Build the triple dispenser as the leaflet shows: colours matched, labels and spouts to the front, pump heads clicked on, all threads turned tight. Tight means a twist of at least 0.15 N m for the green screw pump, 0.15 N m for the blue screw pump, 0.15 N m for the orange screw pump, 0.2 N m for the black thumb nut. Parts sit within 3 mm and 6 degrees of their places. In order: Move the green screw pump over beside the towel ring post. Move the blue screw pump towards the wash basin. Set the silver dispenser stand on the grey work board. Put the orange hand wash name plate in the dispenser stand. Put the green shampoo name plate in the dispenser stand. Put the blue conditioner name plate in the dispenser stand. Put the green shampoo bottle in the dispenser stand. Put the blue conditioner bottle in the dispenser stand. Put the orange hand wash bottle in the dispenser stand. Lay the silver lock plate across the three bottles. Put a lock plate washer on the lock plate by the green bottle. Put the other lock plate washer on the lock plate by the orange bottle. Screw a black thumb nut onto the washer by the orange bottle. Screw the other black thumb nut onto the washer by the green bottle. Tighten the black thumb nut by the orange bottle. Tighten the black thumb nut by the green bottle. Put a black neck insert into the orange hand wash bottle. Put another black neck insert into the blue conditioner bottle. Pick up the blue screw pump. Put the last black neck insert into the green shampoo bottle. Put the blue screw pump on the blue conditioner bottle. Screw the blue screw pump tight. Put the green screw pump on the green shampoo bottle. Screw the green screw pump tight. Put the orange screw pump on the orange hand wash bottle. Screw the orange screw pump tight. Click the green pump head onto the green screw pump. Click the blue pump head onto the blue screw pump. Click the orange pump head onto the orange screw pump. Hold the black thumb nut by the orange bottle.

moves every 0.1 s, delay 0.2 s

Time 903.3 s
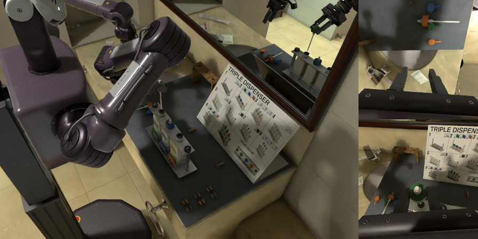C547 R489695471552567552571500429035e497600401 L459716534511595528407520469046e384628531

hold
hold
hold
R499505499
R499511500500500501500
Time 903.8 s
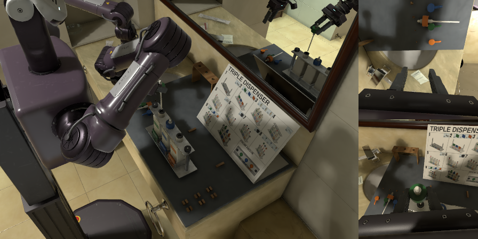C547 R490695471552567552571500429035e497600400 L459716534511595528407520469046e384628531

R500516500
R500520499
R499528498
R499535498
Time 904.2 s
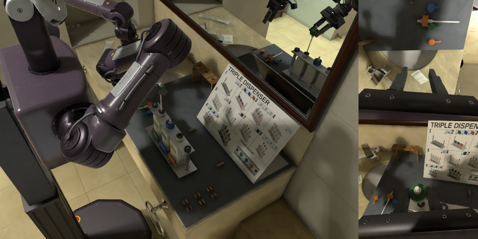C547 R490700471552568552571500429035e497603403 L459716534511595528407520469046e384628531

R499537499
R500536499e508534514
R500528498e515536506
R500518497e514530501
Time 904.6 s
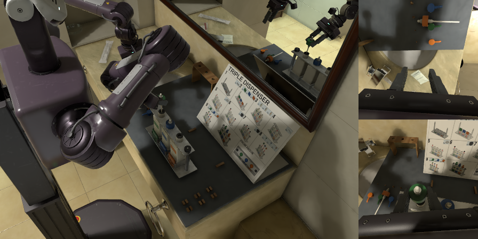C547 R489717472552568552571500429035e498616412 L459716534511595528407520469046e384628531

R499508497e508516499
R499502498
hold
hold
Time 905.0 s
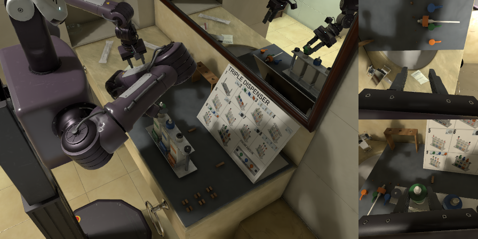C547 R490724471552568552571500429035e502624412 L459717534511595529407520469046e384628531

hold
hold
R500501498
R500503498
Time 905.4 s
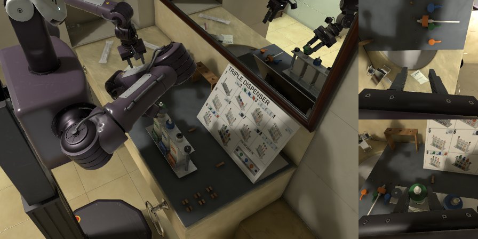C547 R489724471552568552571500429035e502624412 L459716534511595528407520469046e384628531

R499504498
R499503498
R499504499
R499505499
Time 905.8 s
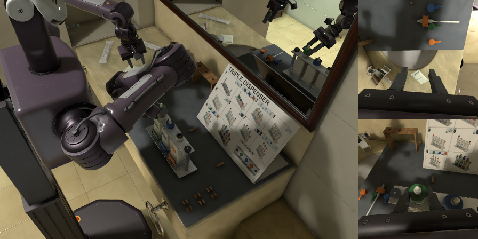C547 R490725471552568552571500429035e502625413 L459716534511595528407520469046e384628531

hold
hold
R500500498
hold
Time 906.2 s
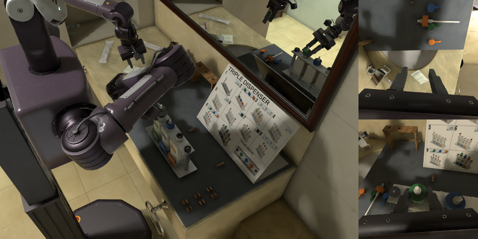C547 R490727471552568552571500429035e502627413 L459716534511595528407520469046e384628531

hold
R499502499
R499504499501500500511e504508499
Re505509498
R500500498
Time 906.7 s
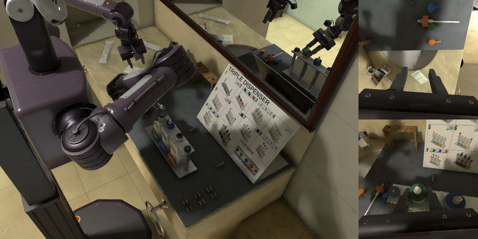C547 R490728471552568552571500429035e502627414 L459716534511595528407520469046e384628531

hold
hold
hold
R499500499499500500500
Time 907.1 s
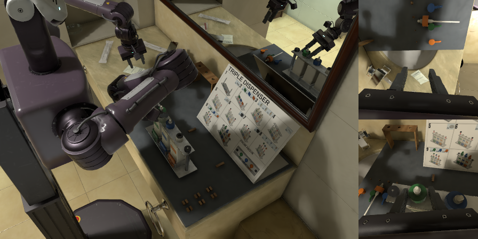C547 R490729471552568553571501429046e503629413 L459716534511595528407520469046e384628531

R499500498495500504500
R499500497491500509500
R499500497486500513500 L500499498
R499500497483500517500
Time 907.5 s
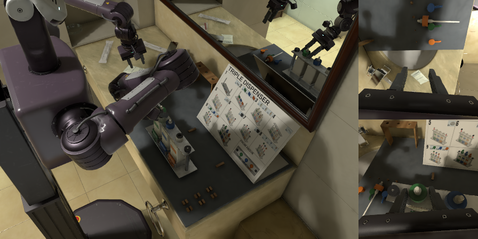C547 R489729471549572549571500429046e504628412 L459716535511595528407520469046e384628531

R498499498482500519500
R497499498481500519500
R497500498481500519500
R497499497482500519500
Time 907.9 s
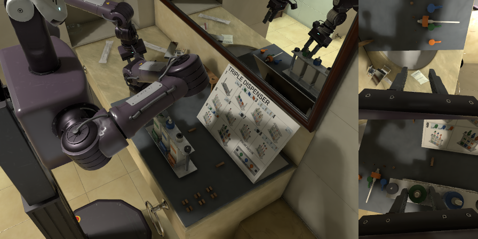C547 R489729470528592527571500429046e510626404 L459716534511595529407520469046e384628531

R498498497485500515500
R498499498490500511481
R498499498495500506500
hold
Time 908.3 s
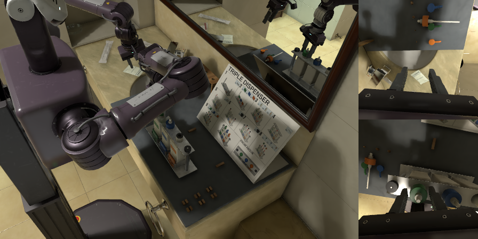C547 R488729470503600503571500429046e510629404 L459717534511595528407520469046e384628531

hold
hold
hold
R500500498500502500500
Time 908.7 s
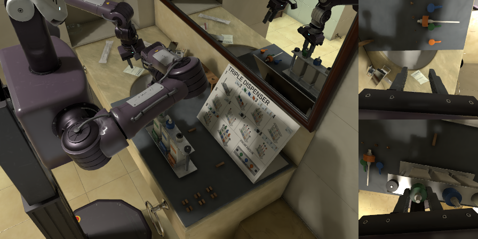C547 R488729470500600500571501429035e510629405 L459716534511595528407520469046e384628531

R500500498500514499500e499502502
R500500498500528499500
R500500498500541500500
R500500498500550500500e500506502
R500500498499553500500e498500503
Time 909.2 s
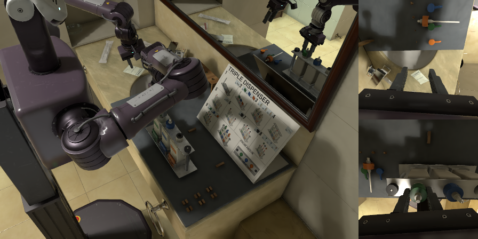C547 R488729470500600501554500416035e510631405 L459716534511595528407520469046e384628531

R500500499499554500500e497500504
R499500498499554500500e497500504
R499500498500555500500e498501503
R500500498500555500500e498501503
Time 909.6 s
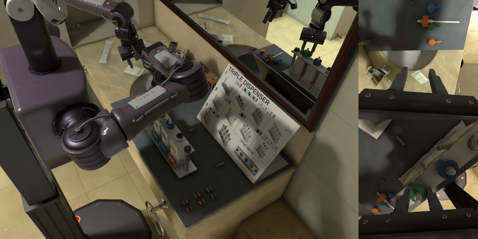C547 R488729470500600500477500403035e511632404 L459717534511595528407520469046e384628531

R500500498500554501500e500504501
R500500498500554501500e499502502
R499500498500554500500e499502502
R499500498500554500500e498501503
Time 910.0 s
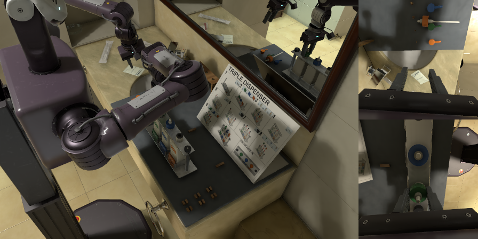C547 R488729470500600500412500452035e511632404 L459717534511595528407520469046e384628531

R499500498500553501500
R499500499500543501500
R499500499500530500500e500508502
R499500498500516500500
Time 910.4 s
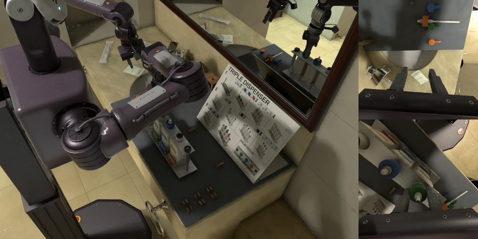C547 R488729470500600500405500532035e511634404 L459716534511595528407520469046e384628531

hold
R499500498500501501500
hold
hold
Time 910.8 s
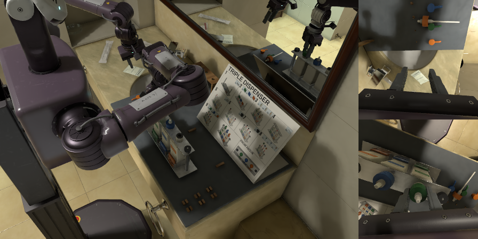C547 R488729470501600500418501557035e512636404 L459717534511595528407520469046e384628531

R499500499500500500510
hold
hold
R500500498
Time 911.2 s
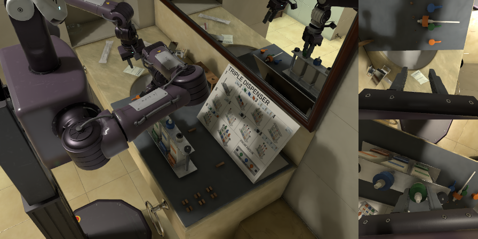C547 R488729470500600500418501558035e512636404 L459716534511595528407520469046e384628531

R500499498501498500500
R500499499501486500500
R500499499500472500500
R499499499500458500500e495488504
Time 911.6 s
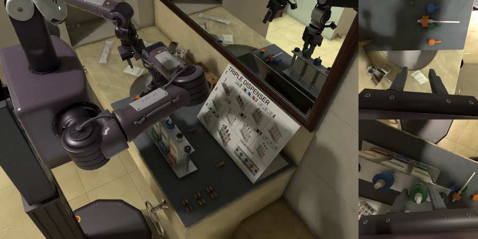C547 R488729470500600500416500554045e512636404 L459717534511595528407520469046e384628531

R499499499500449500500
R500499498500446500500e493484504
R500499498500445500500
R500499498500445500500
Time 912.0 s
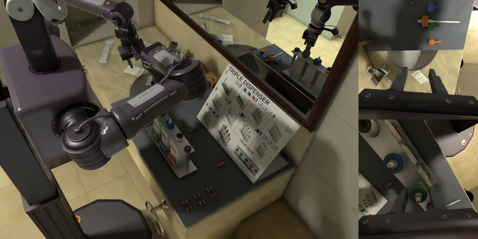C547 R488729470500600500400500490045e510631405 L459717534511595528407520469046e384628531

R499499499500445500500e490483505
R499499499500446500500
R500499499500445500500
R500500498500445500500e488484505
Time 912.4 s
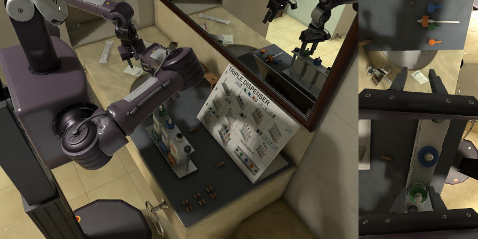C547 R488729470500600500442500419045e507623407 L459717534511595528407520469046e384628531

R500499498501445500500
R500499498500445500500e494493503
R500499499500445500500e499501502
R499500499500446500500e501503501
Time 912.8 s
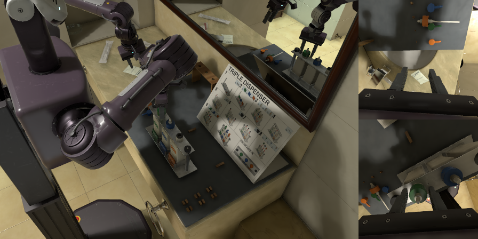C547 R488729470500600500532500405045e501616409 L459716534511595528407520469046e384628531

R499500499500446500500e502504500
R499499498500445500500e500501501
R500499498500445500500e499499501
R500499499500445500500e499501501
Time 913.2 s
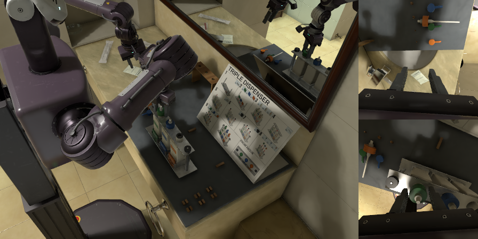C547 R488729470500600500587500451045e502616409 L459717534511595528407520469046e384628531

R499499499500445500500e500503501
R500499499500445500500e499500501
R500500498500445500500e499500502
R499500498500445500500e500501501
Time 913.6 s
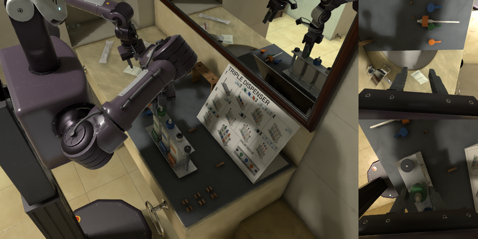C547 R488729470500600500590500543045e501616409 L459716534511595528407520469046e384628531

R499499499500445501500e501503501
R500499499500445500500e499501501
R500499498500447500500e498501502
R499499498500457500500
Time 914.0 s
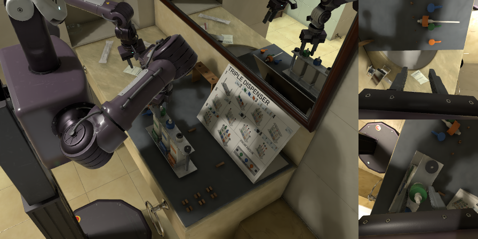C547 R488729470500600500538500593045e502616409 L459716534511595528407520469046e384628531

R499499499500469500482
R500500499500483500500
R500499499
R500499498
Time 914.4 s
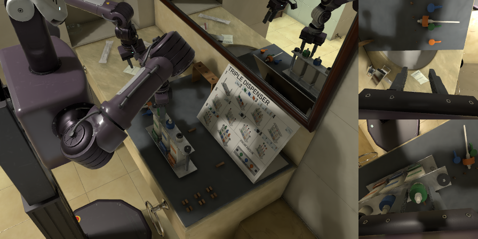C547 R488729470500600500480500598045e500614409 L459716534511595528407520469046e384628531

hold
hold
R499499498500503500500
R499499499500514500500
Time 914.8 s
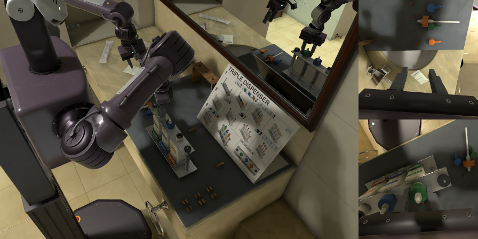C547 R488729470500600500479500598035e500614409 L459716534511595528407520469046e384628531

R499499499500528500500
R500499498500541500500
R500499498500550500500
R500499498500554500500
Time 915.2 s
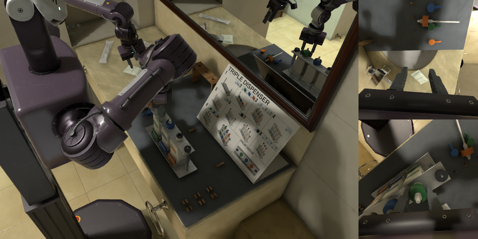C547 R488729470500600500509500600035e501616409 L459717534511595528407520469046e384628531

R499499499500555500500
R499499499500555500500
R499499499500555500500
R499499499500555500500
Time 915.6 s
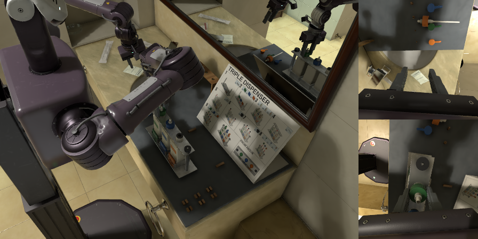C547 R488729470500600500579500561035e507623407 L459716534511595528407520469046e384628531

R500499498501555500500
R500499498501555500500e505514498
R500499499500555500500e500506502
R500499499500555500500e498501503
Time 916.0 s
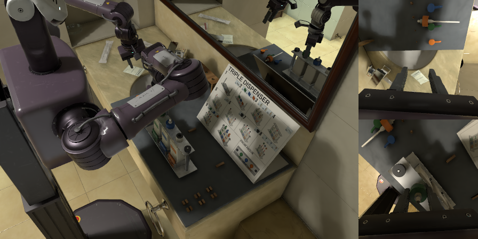C547 R488729470500600500598500481035e510631405 L459716534511595528407520469046e384628531

R499499499500555500500e499500501
R499499499500555499500e499499501
R500499498500555499500e499502502
R500499498500555500500e499499501
